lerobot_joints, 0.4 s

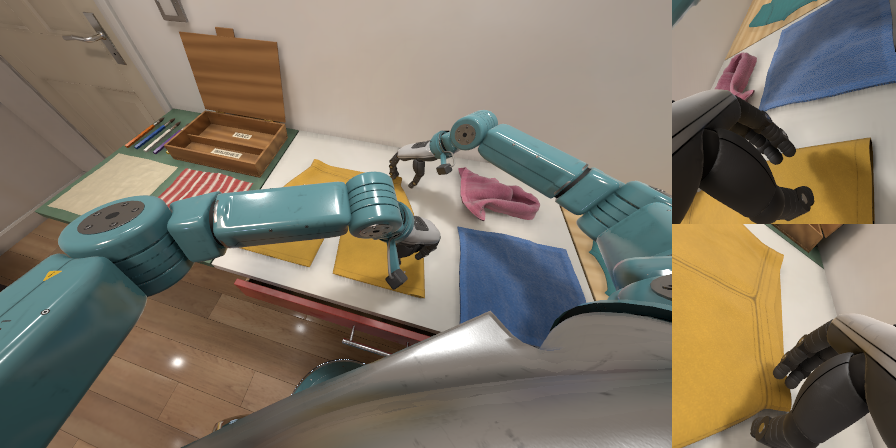R joints 44 62 -36 93 73 -55 -10, 550 -375 155, 0 0 -100, 90 45 0, 42, tips 15 18 124, 21 75 126, 4 75 125. L joints 84 -13 -92 92 62 -57 20, 309 -235 199, 0 0 -100, -5 100 0, 34, tips 16 -24 124, 21 -72 125, 4 -75 125. Torso joints 242. Base. Head -20 55. Camera 163 -25 617, 54 -20 -82, -34 -94 0
{"right_j1.pos": 43.7, "right_j2.pos": 62.0, "right_j3.pos": -36.0, "right_j4.pos": 92.6, "right_j5.pos": 73.0, "right_j6.pos": -54.9, "right_j7.pos": -9.9, "right_grip.pos": 43, "right_thumb_x.pos": 15.2, "right_thumb_y.pos": 18.3, "right_thumb_z.pos": 124.5, "right_index_x.pos": 20.6, "right_index_y.pos": 74.7, "right_index_z.pos": 125.8, "right_middle_x.pos": 4.1, "right_middle_y.pos": 75.1, "right_middle_z.pos": 125.4, "left_j1.pos": 84.2, "left_j2.pos": -12.7, "left_j3.pos": -91.7, "left_j4.pos": 91.7, "left_j5.pos": 62.3, "left_j6.pos": -57.3, "left_j7.pos": 20.2, "left_grip.pos": 36, "left_thumb_x.pos": 15.7, "left_thumb_y.pos": -23.9, "left_thumb_z.pos": 123.7, "left_index_x.pos": 21.0, "left_index_y.pos": -71.5, "left_index_z.pos": 124.9, "left_middle_x.pos": 4.4, "left_middle_y.pos": -75.1, "left_middle_z.pos": 124.7, "t1.pos": 242.2, "forward.pos": 0.0, "left.pos": 0.0, "turn_left.pos": 0.0, "pan.pos": -20.0, "tilt.pos": 55.0}

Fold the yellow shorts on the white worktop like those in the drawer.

{"right_j1.pos": 43.8, "right_j2.pos": 60.2, "right_j3.pos": -36.6, "right_j4.pos": 90.1, "right_j5.pos": 72.7, "right_j6.pos": -54.0, "right_j7.pos": -11.8, "right_grip.pos": 43, "right_thumb_x.pos": 15.0, "right_thumb_y.pos": 18.4, "right_thumb_z.pos": 124.5, "right_index_x.pos": 20.7, "right_index_y.pos": 74.9, "right_index_z.pos": 125.9, "right_middle_x.pos": 4.1, "right_middle_y.pos": 75.8, "right_middle_z.pos": 125.5, "left_j1.pos": 72.2, "left_j2.pos": -18.0, "left_j3.pos": -92.7, "left_j4.pos": 84.1, "left_j5.pos": 55.9, "left_j6.pos": -57.0, "left_j7.pos": 10.9, "left_grip.pos": 42, "left_thumb_x.pos": 14.8, "left_thumb_y.pos": -18.9, "left_thumb_z.pos": 124.4, "left_index_x.pos": 21.0, "left_index_y.pos": -73.8, "left_index_z.pos": 125.8, "left_middle_x.pos": 4.4, "left_middle_y.pos": -73.6, "left_middle_z.pos": 124.8, "t1.pos": 243.0, "forward.pos": -0.1, "left.pos": 0.1, "turn_left.pos": 0.0, "pan.pos": -20.0, "tilt.pos": 55.0}
